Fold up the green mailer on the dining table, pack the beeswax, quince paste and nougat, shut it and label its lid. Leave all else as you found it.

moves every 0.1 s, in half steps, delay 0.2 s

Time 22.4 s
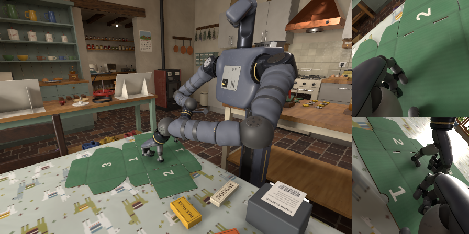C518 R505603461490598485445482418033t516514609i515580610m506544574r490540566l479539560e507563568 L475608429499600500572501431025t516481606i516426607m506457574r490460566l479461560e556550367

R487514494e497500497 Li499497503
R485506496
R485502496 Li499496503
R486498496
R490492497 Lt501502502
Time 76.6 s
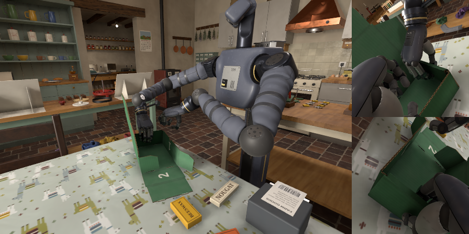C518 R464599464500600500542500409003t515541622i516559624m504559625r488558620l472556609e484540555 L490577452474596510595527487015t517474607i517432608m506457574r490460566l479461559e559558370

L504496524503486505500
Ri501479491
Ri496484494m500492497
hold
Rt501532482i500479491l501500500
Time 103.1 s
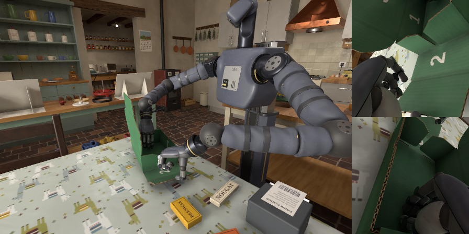C518 R467604456499600499518499402006t516536625i521557626m504557626r488557621l472560609e485542554 L493593382471595490579517441034t515487609i515420610m506456574r490460566l479461560e600547351

Ri502511502 L468432572514536485500
L464442579512536485500t502499500
Rt497487502 L460454587511536484500
Ri501508502 L459468588511534484500
Ri500507502 L473484555507520489500t501500501
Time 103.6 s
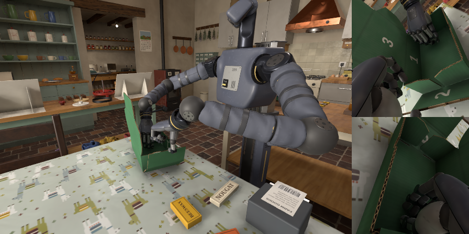C518 R467604456499600499518499402008t515536624i522560626m504557625r488557621l472560609e485542553 L488575398482598508559517421033t516486609i515420610m506456574r490460566l479461560e582546352

Rt497488502i500506502 L497504495499496502500
L517524446495476509500t500501501
Ri500505501 L523538423492468512500t499500500
Rt497489502 L521548421490466514500
Ri500504501 L520558427488466513500t498500500
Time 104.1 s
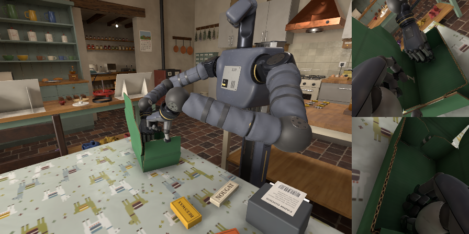C518 R467604456500600499518499402008t515535624i521560626m504557625r488557621l472560609e485542553 L486571405486598512554517417033t517486609i515420610m506456574r490460566l479461560e575547354

Rt498490502 L517546438489470511500
Ri500502501 L511516451490476508500
L506480464492480506500
Ri500501501 L503450474493482504500
Rt498491502 L500448484495488503500
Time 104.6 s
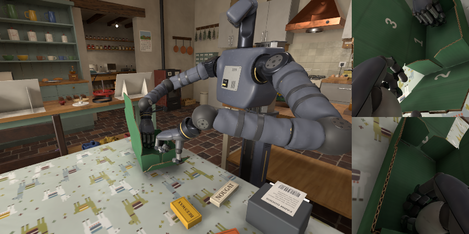C518 R467604456500600499518499402008t515536624i521560626m504557625r488557621l472560609e485542553 L491581387474596497573518434034t515487609i515420610m506456574r490460566l479461560e595545350

Ri500500501 L496472493
hold
Rt499492502i500499501
hold
Rt499493502i500499500
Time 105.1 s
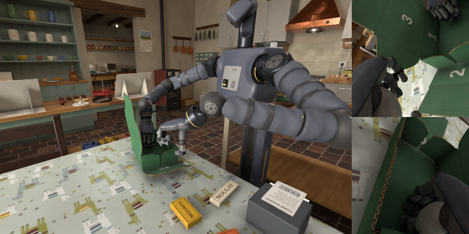C518 R467604456500600498518498402007t515535625i521559626m504557625r488557621l472560609e485542554 L493572383471595491578518440034t515487609i515420610m506456574r490460566l479461560e598540348

hold
L491506502
Rt499493502i500498499 L489506501
Rt499493501
Ri500497498
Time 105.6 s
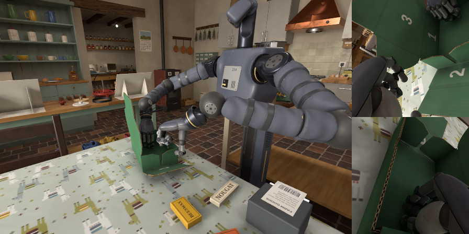C518 R467603456500600498518498402007t515536625i521559627m504557625r488557621l472560609e485542554 L493572383471595491578518440034t515487609i515420610m506456574r490460566l479461560e598541348

Ri500495498 L494504500
hold
Ri500494498 Lt500501502i500498504m500500503r500500501
Lt501507510i501490512m499497520r500504509l500500502
Ri499493498 Lt501516514i503481514m498476543r498491538l501501522
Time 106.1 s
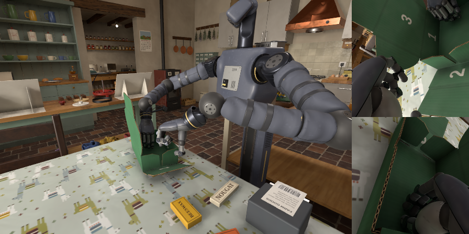C518 R467604456499600499518499402007t515536625i521560626m504557625r488557621l472560609e485542554 L493572383471595491578518440034t515487609i515420610m506456574r490460566l479461560e598541348

Ri500500501 Lt498522511i504479509m498451546r497458554l498480545
Rt499492502i500502501 Lt500517505i505488503m499442531r497439545l491447544
Ri500503501 Lt500510500i503495500m500464510r499445520l492436521
Ri500503501 Lt500504499i502499500m500480500r501472502l496457501
Rt499491502i500503501 Lm500492499r500485498l500480493
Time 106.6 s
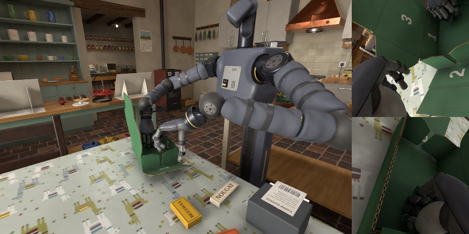C518 R467604457499600501518501402002t515538624i521554625m504557625r488557621l472560609e485541553 L493572383471595491578518440088t515508624i519396624m504414625r487427621l477444605e598541348

Ri500504501 Ll500492496
Rt498490502
L494506498t500496501i500503501m500504500r500502499l500501501
Rt498489502i500505501 L507514489508500500500t500491502m500502500r500504500e522486496
L520526479516502502500t500494501i500502501m500502500r500502500l500501501
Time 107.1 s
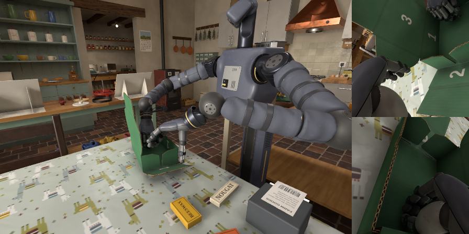C518 R467604457499600501518501402003t515538624i521555625m504557625r488557621l472560609e485541553 L493572383471595491578518440096t515512623i521395624m504394625r487393622l472396602e598541348

Ri500505502 L529532471519504505500t500495500i500505500m500505500r500505500l500502501
L529532471521504506500t500496500i500507500m500509500r500508500l500504502
Rt498489502 L529532471521502506500t500495500i500508500m500505500r500509500l500504502
L529532471522502504500t500495500i500506499m500507500r500506500l500505502
Rt498489502i501506502 L529532471522504504500t500495500i500506499m500505500r500504500l500505502
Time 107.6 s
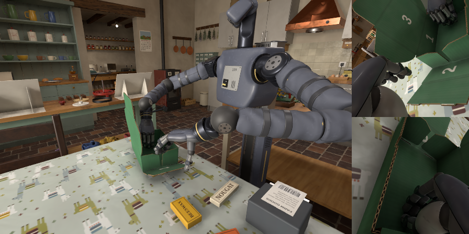C518 R467604457499600501518501402004t515538624i521555625m504557625r488557621l472560609e485541553 L499577378468595505575529441087t515503624i521402627m504401625r487401622l472401605e608537347

L528532472521504506500t500495500i500503499m500508500r500504500l500505502
Ri501507502 L525538476519502505500t500495500i500503500r500504500l500504501
L520546479517500505500t500495500i500504500m500505500r500504500
Ri501508502 L508556492511498505500t500495500m500501500r500505500
L498560506507496506500t501482500i500510500m500505500
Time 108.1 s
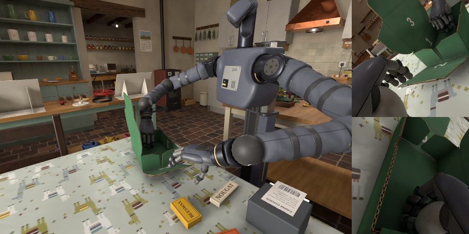C518 R467604457499600500518501402004t515537624i521555625m504557625r488557621l472560609e485541553 L508585371463590524572544446070t515496624i521411625m504410625r487409622l473411609e618538349

Rt498489503 L484552527t500494500i500502500m500502500e494536515
Ri501508503 L474538541t500502500i500499500l499496499e485524508
Rt498488503i501509503 L471502544500504500500
L473470538500510500500l499496499
Rt497487502 L475452532500514500500i500498500l499496499
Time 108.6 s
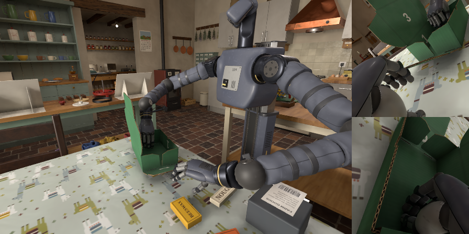C518 R467604457499600500518501402003t516538624i521556625m504557625r488557621l472560609e485541553 L508598375459587528571550451055t515486625i521417626m504415625r488414622l474415610e618547353

Rt497486502 L472448534502516501500
Ri500509502 L465448546504522501500
L455452558504532501500i501500500
L450462563503538503500i500501500
Rt497486502 L450474563503538503500e414528510
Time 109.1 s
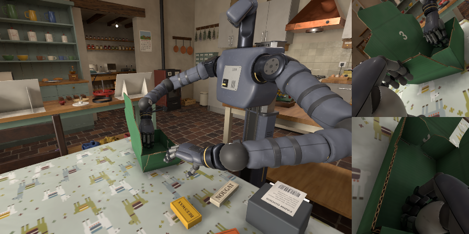C518 R467604457499600500518500402003t515538624i521555625m504557625r488557621l472560609e485541553 L502586386462586535563552442062t515491625i521414626m504415625r488414622l472410609e611547352

Ri501510502 L452488562504534501500
L455496558504528501500
Ri501511502 L460504555504520501500
Ri501510503 L465508553504514501500
L471516544
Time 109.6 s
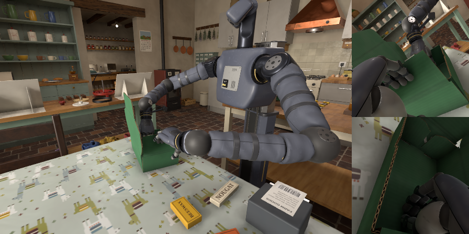C518 R467604457499600501518501402004t515537624i521556625m504557625r488557621l472560609e485541553 L492579403473583548541555427062t515491625i521415626m504415625r488414622l472410609e589555355

L475524537502502501500i501496500
L479532532i501495500
Rt497487503i500511503 L482538526i501494500
L484540521
L488540515i500499500r500501500l500503500e495512511
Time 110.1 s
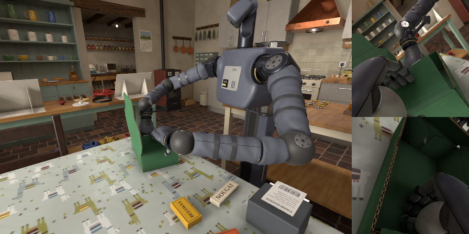C518 R467604457499600500518500402005t515537624i521556625m504557625r488557621l472560609e485542553 L486583414475582552535557426061t515491625i521416625m504415625r488414622l472410609e580560361

L487536509495500496500t500494500i499504500m500501500l500504500e491500504
Ri501510502 L486532505486500492500t501485499i499509500m500504500r500504500l500506500
L485524502476500487500t501486499r500505500l500505500
Rt498485502 L484518504471500484500t500495500i500502500m500503500
L482514504469500483500t499498500
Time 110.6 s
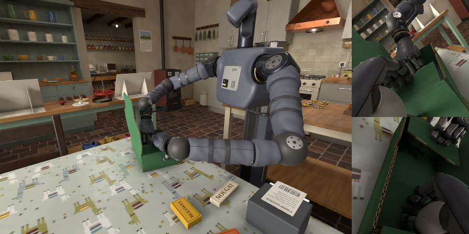C518 R467604457499600499518500402004t515538624i521557626m504557625r488557621l472560609e485542554 L485590417476583550536555425061t515490625i521414625m504415625r488415622l472414609e578561363

L482514504467500483500t498499500
L484512500467498485500t498494500i500504500m500504500r500505500l500504500
Ri501509503 L486512498469500485500i500505500
L486512496473502486500m500505500l500504500
L487512494476504487500t500495499i500505499m500505499r500504500l500503500
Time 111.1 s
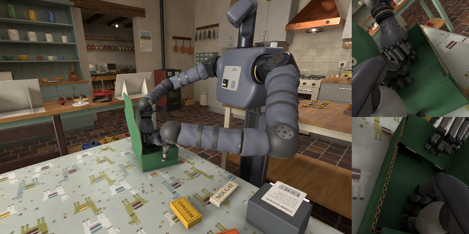C518 R467604457499600500518500402005t515537624i521557625m504557625r488557621l472560609e485541553 L483594417489597522542524412053t515485624i521418625m504417625r488420622l472418609e569554361

Rt498486502 L488512492480504490500t500495499i500505499m500505499r500504500l500503500
L489512493484506491500i500505500m500505500r500502500l500503500
L493512494489506493500t500496499r500502500l500503500
L494514492495506496500t500496500i500503500l500503500
Ri501511502 L496514493498506499500t500496500i500504500m500503500l500503500
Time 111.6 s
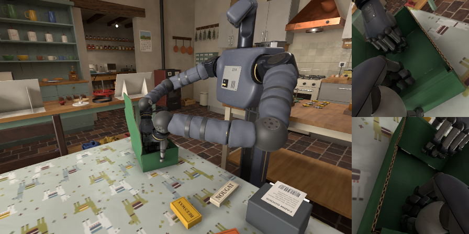C518 R467604457499600499518500402005t515536624i521556625m504557625r488557621l472560609e485542553 L482596415499600501539502408040t515479624i521424625m504423624r488426622l472424609e561549362

L496512493500504500500r500502500
Rt498487502 L496512493501504498500t500497500i500504500m500503500l500503500
Rt498487503i501511503 L496512493501504498500t500497500i500504500m500503500
L497510495i500505500m500503500r500501500l501503500
Rt498487503 L497508495t500497500m500503500r500501500l501503500
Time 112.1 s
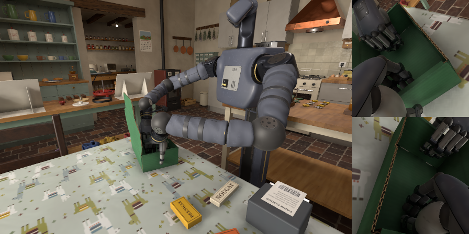C518 R467604457499600500518500402005t515537624i521557625m504557625r488557621l472560609e485541553 L482598413500600499535500406032t515474624i521427625m504427625r488428622l472428609e560549363

L495506495t500496499i500505499m500504500r500502500
L493506496t500495499i500506499m500504500l500503500
L493506496t500494498i499507498m500505499r500502499
Ri500510502 Lt501495499i499507499r500502499
Lt501494499i499508499m500505499l500501500
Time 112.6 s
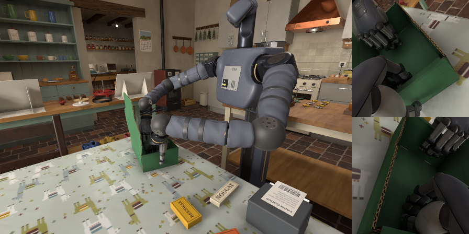C518 R467604457499600499518500402004t515538624i521558626m504557625r488557621l472560609e485542554 L482599412500600500534500406024t515469623i521429625m504430625r488430622l473432609e561549363

Ri500509502 Lt501493499
Lt501492498i500509498m500506499l500501500
Rt498485502 Lt501490497i500510497l500501500
Lt501488496i500512497m500507498l500502500
Rt499484502 Lt501487496r500501500
Ri501508502 Lm500507498
